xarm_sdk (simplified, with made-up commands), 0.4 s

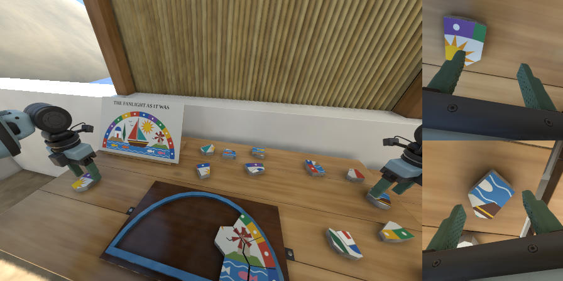R 548 -527 49, -1 0 -100, 21 -98 0, 75. L 533 446 68, -1 0 -100, -19 -98 1, 69. Base. Camera 228 6 426, 83 6 -55, 7 -100 0
right.set_servo_cartesian([547.8, -527.1, 48.5, 179.9, 0.3, 12.0])
right.set_gripper_position(577)
left.set_servo_cartesian([532.6, 446.3, 67.5, 179.6, 0.4, -10.9])
left.set_gripper_position(530)
base.move(0.0, 0.0, 0.0)

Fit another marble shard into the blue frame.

right.set_servo_cartesian([547.9, -527.2, 48.0, 179.9, 0.4, 12.0])
left.set_servo_cartesian([545.9, 487.8, 46.7, 180.2, 0.2, -10.1])
base.move(-0.1, 0.0, 0.0)
